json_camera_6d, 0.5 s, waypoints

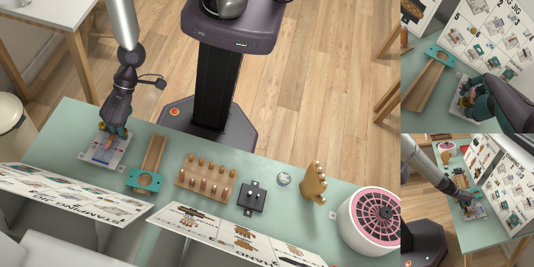R -230 -9 1041, -8 53 84, -39 76 -52, 9, tips 0 30 125, 30 63 125, 7 43 68, -10 40 61, -22 40 54. Base. Camera 942, 7 -53 -84
{"arm": {"position": [-0.230, -0.009, 1.041], "rotation": [0.918, 0.367, -0.148, -0.388, 0.763, -0.517], "gripper": 0.009, "thumb": [0.000, 0.030, 0.125], "index": [0.030, 0.063, 0.125], "middle": [0.007, 0.043, 0.068], "ring": [-0.010, 0.040, 0.061], "little": [-0.022, 0.040, 0.054]}, "base": [0.000, 0.000, 0.000]}

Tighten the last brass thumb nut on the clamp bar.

{"arm": {"position": [-0.229, -0.009, 1.040], "rotation": [0.917, 0.368, -0.156, -0.393, 0.759, -0.518], "gripper": 0.000, "thumb": [0.012, 0.043, 0.124], "index": [0.023, 0.050, 0.122], "middle": [0.007, 0.043, 0.070], "ring": [-0.010, 0.040, 0.062], "little": [-0.021, 0.039, 0.056]}, "base": [0.000, 0.000, 0.000]}
